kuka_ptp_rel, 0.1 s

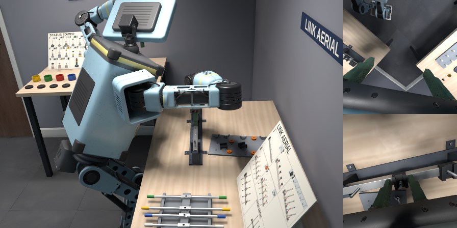R joints 123 40 -101 132 86 -82 122, 364 -141 845, -1 0 -100, 49 87 0, 38. L joints 44 117 25 125 135 -103 43, 290 356 1136, 0 0 -100, 0 100 0, 110. Torso joints 362. Base. Camera -307 -1402 1628, 35 82 -46, 90 -43 -7

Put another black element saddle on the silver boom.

R: PTP_REL {A1 0.35, A2 0.00, A3 0.39, A4 0.03, A5 0.63, A6 -0.27, A7 -0.04}
R: GRIP(43.7)
L: PTP_REL {A1 -0.07, A2 0.05, A3 0.01, A4 -0.01, A5 0.00, A6 0.05, A7 -0.01}
